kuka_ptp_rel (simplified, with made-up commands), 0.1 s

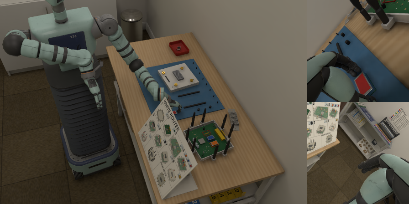R joints 124 32 -101 99 -120 77 -105, 477 41 349, 0 0 -100, 100 0 0, 81, tips 13 -10 103, 18 89 104, 3 90 105. L joints 18 25 5 81 24 -112 115, 449 484 22, -1 -1 -100, -10 -100 1, 52, tips 13 -7 105, 17 -72 106, 4 -72 105. Torso joints 322. Base. Camera 1453 -115 1405, -61 28 -74, 39 92 2

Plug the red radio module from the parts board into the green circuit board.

L: GRIP(47.1)
L: SET_thumb({thumb_x 0.0, thumb_y -4.3, thumb_z 0.0})
L: SET_index({index_x -0.1, index_y 4.1, index_z -0.1})
L: SET_middle({middle_x 0.0, middle_y 5.4, middle_z 0.1})
